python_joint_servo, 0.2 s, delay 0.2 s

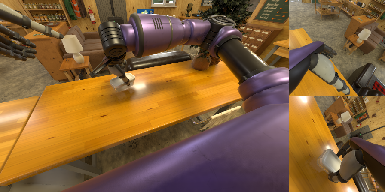R joints 107 23 -89 116 58 -95 64, 735 -80 78, 14 -33 -93, 94 34 2, 62, tips 25 19 217, 27 136 219, 12 78 110, -18 75 98, -39 73 89. L joints 112 46 -74 116 69 -100 148, 819 254 316, 53 -51 -68, -44 -85 30, 168, tips 26 19 216, 37 -182 218, 7 -183 219, -22 -184 213, -49 -181 180. Torso joints 396. Camera 165 -28 472, 65 -25 -72, -35 -94 1
right.servo_j([1.860, 0.407, -1.559, 2.023, 1.015, -1.662, 1.117])
right.gripper.move(0.062)
right.move_thumb(0.025, 0.019, 0.217)
right.move_index(0.027, 0.136, 0.219)
right.move_middle(0.012, 0.078, 0.110)
right.move_ring(-0.018, 0.075, 0.098)
right.move_little(-0.039, 0.073, 0.089)
left.servo_j([1.956, 0.806, -1.289, 2.024, 1.197, -1.738, 2.584])
left.gripper.move(0.168)
left.move_thumb(0.026, 0.019, 0.216)
left.move_index(0.037, -0.182, 0.218)
left.move_middle(0.007, -0.183, 0.219)
left.move_ring(-0.022, -0.184, 0.213)
left.move_little(-0.049, -0.181, 0.180)
torso.move(0.396)

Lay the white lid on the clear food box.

right.servo_j([1.855, 0.409, -1.562, 2.025, 1.009, -1.661, 1.119])
right.gripper.move(0.047)
right.move_thumb(0.027, 0.047, 0.215)
right.move_index(0.029, 0.109, 0.215)
right.move_little(-0.037, 0.072, 0.090)
